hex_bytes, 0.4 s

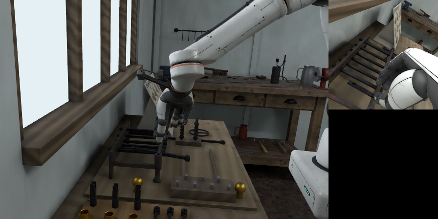R 4 329 906, -18 98 2, 5 -1 100, 15, tips 21 48 177, 34 85 178, 9 84 178, -14 57 94, -30 56 85. Base. Camera 481, 1 26 97, 100 -5 0

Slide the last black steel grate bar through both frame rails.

91D7FFA0D816837820E45800800800800800800800800800800800800800800800800800800
